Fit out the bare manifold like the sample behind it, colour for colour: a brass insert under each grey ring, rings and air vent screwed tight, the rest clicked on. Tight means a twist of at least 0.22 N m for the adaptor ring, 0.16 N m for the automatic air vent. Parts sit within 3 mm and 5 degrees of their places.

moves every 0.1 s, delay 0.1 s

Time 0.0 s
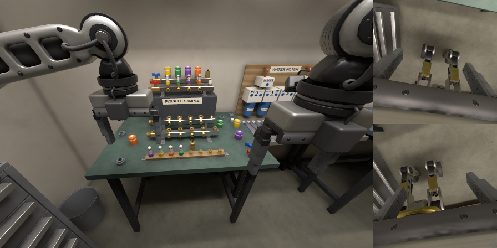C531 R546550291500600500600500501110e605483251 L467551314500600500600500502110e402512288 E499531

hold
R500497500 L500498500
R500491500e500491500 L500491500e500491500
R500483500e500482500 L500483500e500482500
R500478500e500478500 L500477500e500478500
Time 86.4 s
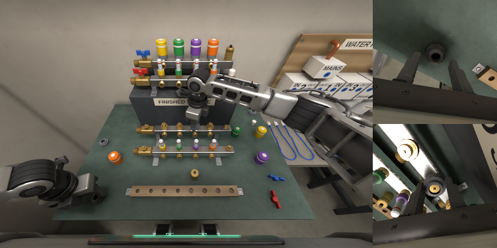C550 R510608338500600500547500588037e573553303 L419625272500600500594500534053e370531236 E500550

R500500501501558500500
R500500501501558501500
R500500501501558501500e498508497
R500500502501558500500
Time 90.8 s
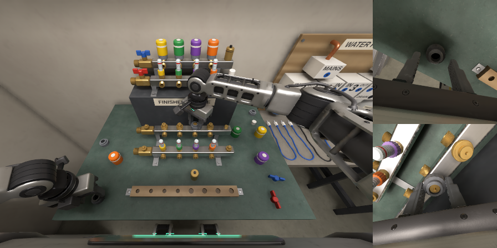C550 R510608338500600500425500566037e574549304 L419625272500600500594500534053e370532236 E500550

R500500500500554500500
R500500500500558500500
R499500500500558500500
R499500500500558500500e498505499
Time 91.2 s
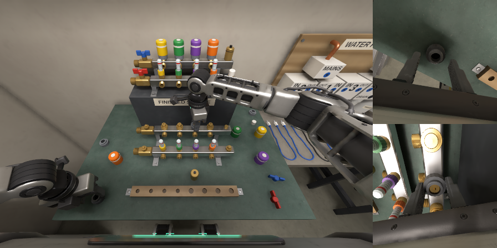C550 R510608338500600500494500600037e573551304 L419625272500600500594500534053e370532236 E500550

R499500501500558500500
R500500501500558500500
R500500501500558501500
R500500501501558501500
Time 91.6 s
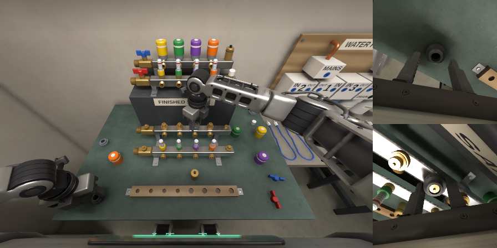C550 R510608338501600500573500569037e573554303 L419625272500600500594500534053e370532236 E500550

R500500502501559500500
R500500502500559500500e497507498
R500500502500558500500
R500500502501558500500
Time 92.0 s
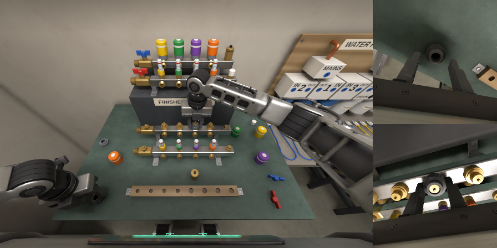C550 R510608338500600499599500488037e571558301 L419624272500600500594500534053e370531236 E500550

R501500502501558500500
R501500502501558500500
R501500502501559500500e497509495
R501500502501559500500
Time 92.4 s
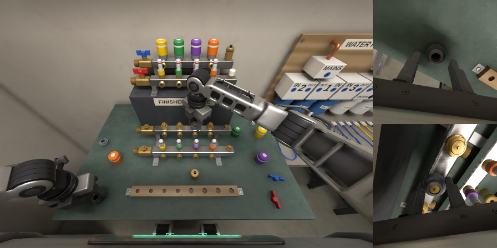C550 R509608338500600500554499416037e569564299 L419624272500600500594500534053e370531236 E500550

R501500501501558500500
R501500501501558500500
R502500501501543500500e497508496
R502500501501520500500
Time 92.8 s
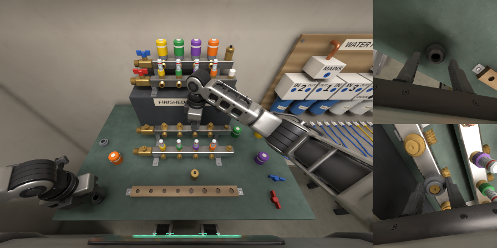C550 R509608338500600499472500404037e567569297 L419625272500600500594500534053e370532236 E500550

hold
hold
R501500500501499499510
R501500500500499499509
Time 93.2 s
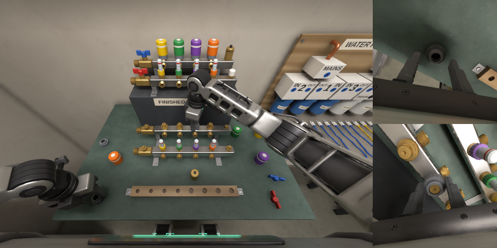C550 R509608338500600500463500407037e566569297 L419625272500600500594500534053e370532236 E500550

hold
R500500500
R500500500501494500500
R500500500501474500500
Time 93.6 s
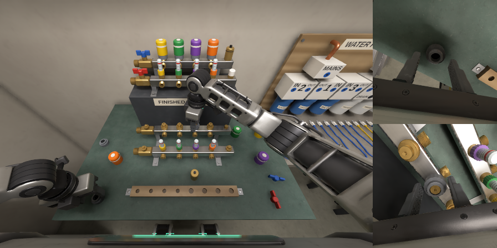C550 R510608338501600500465500406046e566569297 L419625272500600500594500534053e370531236 E500550

R500500500500454500500
R500500500499445500500
R500500500499443500500e507486506
R500500500500443500500
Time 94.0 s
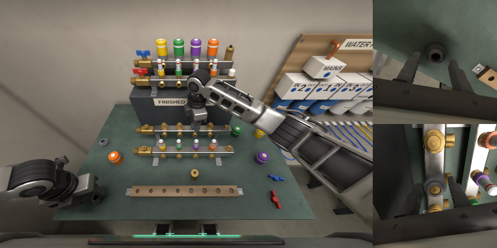C550 R510608338500600500532500405046e568566298 L419625272500600500594500534053e370532236 E500550

R500500500500444500500
R500500500500444500500
R500500500500444500500
R500500500500443500500
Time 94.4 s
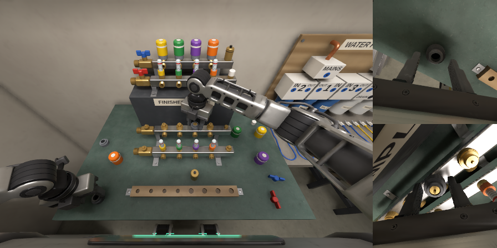C550 R510608338500600500592500461046e571561300 L419625272500600500594500534053e370532236 E500550

R500500500500443500500e503488505
R500499500500444499500
R500499500500444499500
R500500500499443500500
